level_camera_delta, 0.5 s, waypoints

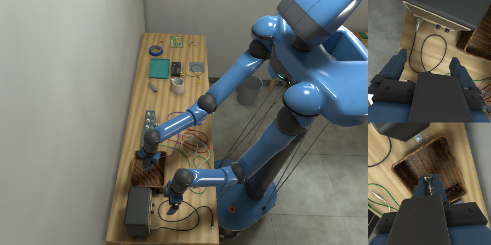R -126 1200 658, -14 98 -11, -94 -10 32, 18. L -11 1165 468, -24 97 -4, -15 0 99, 94. Base. Camera 1373, 4 78 62, 100 -5 0

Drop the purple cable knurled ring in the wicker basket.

R501571501488500515482 L500500500 B500500500
